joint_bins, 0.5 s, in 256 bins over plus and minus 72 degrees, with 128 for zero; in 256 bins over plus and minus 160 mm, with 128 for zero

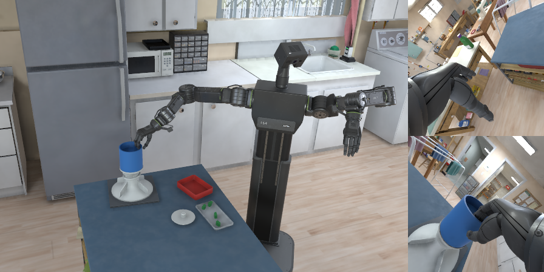R joints 114 109 -117 107 34 -50 61, 417 -634 247, 25 -23 -94, 69 -64 34, 18, tips 13 22 104, 20 53 105, 5 53 106, -9 34 55, -18 33 50. L joints 149 64 -129 110 93 -69 43, 502 298 438, 0 0 -100, -100 0 0, 81, tips 13 10 103, 18 -89 104, 3 -90 105, -11 -90 102, -24 -88 86. Torso joints 839. Base. Camera 2071 28 1202, -88 -18 -45, -23 97 4

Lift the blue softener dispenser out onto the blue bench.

128 128 128 128 128 128 128 14 128 133 128 128 122 128 128 126 127 128 128 128 128 128 128 128 128 128 128 128 128 128 255 128 128 128 128 128 128 128 128 128 128 128 128 128 128 128 128 128 128 128
